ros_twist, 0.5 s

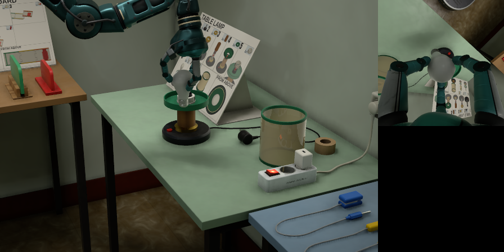R 550 -124 1040, -3 28 -96, -7 96 28, 52, tips 0 -33 152, 30 17 152, -31 18 152. Base. Camera -141 -1592 1605, 40 83 -40, 90 -43 0

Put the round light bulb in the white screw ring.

twist: {linear: {x: 0.071, y: 0.127, z: 0.002}, angular: {x: 0.01, y: -0.01, z: 1.19}}
gripper: {position: 0.037}
thumb: {thumb_x: 0.000, thumb_y: 0.000, thumb_z: 0.000}
index: {index_x: 0.000, index_y: 0.000, index_z: 0.000}
middle: {middle_x: 0.000, middle_y: 0.000, middle_z: 0.000}
cmd_vel: {linear: {x: 0.000, y: 0.000}, angular: {z: 0.000}}
